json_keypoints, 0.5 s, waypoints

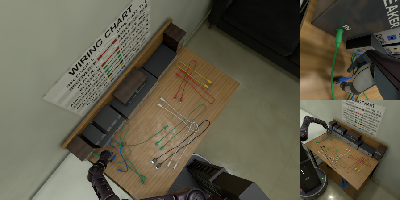R 314 -566 33, -30 32 -90, -42 -89 -18, 15, tips 12 20 104, 13 57 105, 5 36 62, -8 34 55, -18 33 50. Base. Camera 81 -463 1240, -15 -19 -97, -79 62 0
{"arm": {"points": [350.4, -605.4, 140.4, 321.5, -551.0, 36.0, 307.1, -581.8, 29.7], "thumb": [12.4, 19.7, 104.2], "index": [13.0, 57.3, 105.0], "middle": [5.1, 36.4, 62.1], "ring": [-8.1, 33.8, 55.4], "little": [-17.5, 33.1, 49.6]}, "base": [0.0, 0.0, 0.000]}

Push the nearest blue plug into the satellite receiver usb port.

{"arm": {"points": [309.0, -586.5, 163.1, 302.9, -551.7, 47.0, 295.4, -586.0, 42.6], "thumb": [12.2, 19.8, 104.5], "index": [12.7, 58.2, 104.9], "middle": [5.1, 36.5, 62.0], "ring": [-8.1, 33.9, 55.6], "little": [-17.3, 33.1, 49.6]}}
